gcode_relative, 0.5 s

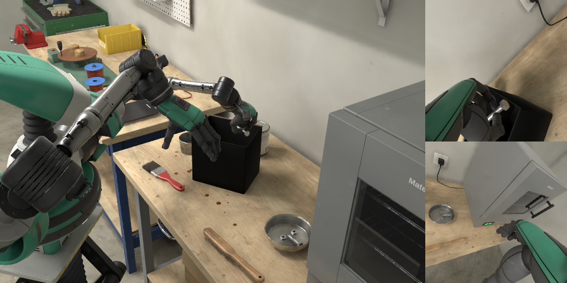R 362 48 456, 0 0 -100, 100 0 0, 96, tips 15 -12 123, 21 106 124, 4 106 125, -13 107 122, -28 104 102. L 409 504 247, -18 16 -97, -67 -74 0, 0, tips 18 -35 106, 19 -55 108, 6 -45 62, -10 -43 56, -22 -41 51. Camera 610 -804 1014, -19 83 -52, 97 23 0

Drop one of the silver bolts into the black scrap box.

T2 G91 G1 X-51.5 Y59.1 Z-29.0
